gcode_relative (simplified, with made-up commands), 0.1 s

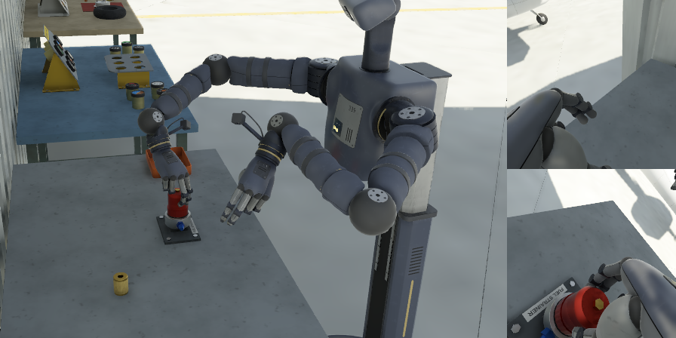R 540 -160 103, 0 0 -100, -28 96 0, 45, tips 16 17 124, 24 77 125, 5 76 125, -11 43 56, -22 42 51. L 518 192 239, 39 -22 -89, -49 -87 0, 64, tips 15 -7 125, 24 -87 126, 6 -86 125, -10 -40 66, -21 -39 60. Base. Camera 1007 1440 962, -36 -83 -42, -92 38 4

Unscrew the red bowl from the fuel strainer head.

T1 G91 G1 X0.0 Y0.0 Z0.0 A0.0 B0.0 C11.9 S30.2
T2 G91 G1 X0.0 Y0.0 Z0.0 A0.0 B0.0 C0.0 S64.5
